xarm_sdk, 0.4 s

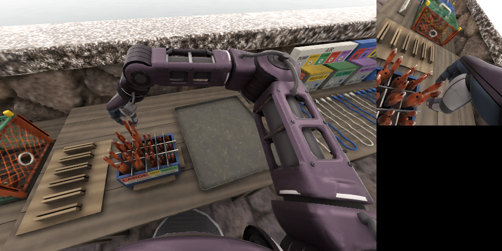R 392 181 226, 0 0 -100, 20 98 0, 18, tips 12 17 104, 13 58 106, 6 38 54, -8 35 48, -18 34 44. Base. Head -1 50. Camera 128 -3 522, 64 -2 -77, -3 -100 0
arm.set_servo_cartesian([391.9, 181.2, 226.1, -179.9, 0.0, 168.6])
arm.set_gripper_position(190)
arm.move_thumb(12.3, 17.4, 104.0)
arm.move_index(13.0, 58.3, 105.6)
arm.move_middle(5.5, 37.7, 54.0)
arm.move_ring(-8.1, 34.7, 48.4)
arm.move_little(-17.8, 34.1, 44.2)
base.move(0.0, 0.0, 0.0)
head.move(-1.5, 50.0)

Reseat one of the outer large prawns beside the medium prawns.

arm.set_servo_cartesian([391.1, 181.8, 283.5, -179.9, 0.0, 168.7])
arm.set_gripper_position(32)
arm.move_thumb(12.6, 24.6, 102.6)
arm.move_index(13.4, 51.3, 104.1)
arm.move_middle(5.5, 37.7, 53.9)
arm.move_ring(-8.9, 35.5, 47.7)
arm.move_little(-17.7, 34.8, 43.5)
base.move(-0.2, 0.1, 0.0)
